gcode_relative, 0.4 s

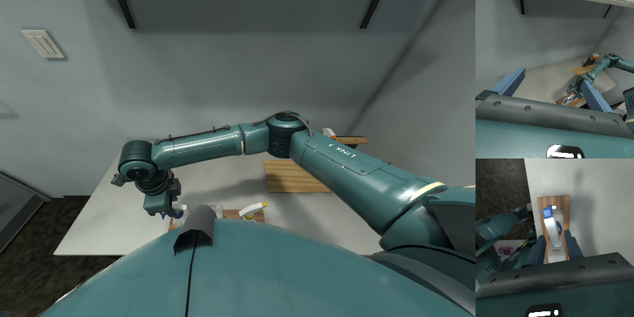R 335 135 213, 0 1 -100, 100 0 0, 36. L 343 399 619, 65 -63 -42, -70 -71 -1, 110. Base. Head -11 50. Camera 105 -15 657, 64 -13 -76, -19 -98 0

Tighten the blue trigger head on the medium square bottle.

T1 G91 G1 X-0.2 Y-0.1 Z-10.1 A0.0 B0.4 C-0.1 S0.3
